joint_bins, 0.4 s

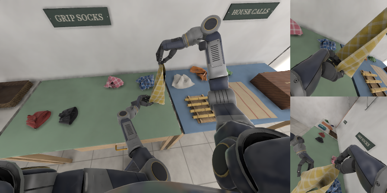R joints 32 72 -32 68 93 -97 -46, 559 -148 1197, 8 34 -94, 21 91 34, 0, tips 13 39 124, 21 50 126, 7 51 126, -13 47 122, -28 49 109. L joints -85 51 113 90 31 -58 -24, 497 -97 935, 15 -92 -38, -99 -16 0, 25, tips 15 -26 124, 21 -65 125, 4 -67 125, -13 -64 122, -28 -67 109. Torso joints 638. Base. Camera 108 -11 1492, 61 -7 -79, -12 -99 0

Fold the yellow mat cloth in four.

128 128 128 128 128 128 128 0 128 128 128 128 128 128 128 128 128 128 128 128 128 128 128 128 128 128 128 128 128 128 33 128 123 128 128 133 128 128 132 128 128 134 127 128 133 128 128 128 128 128
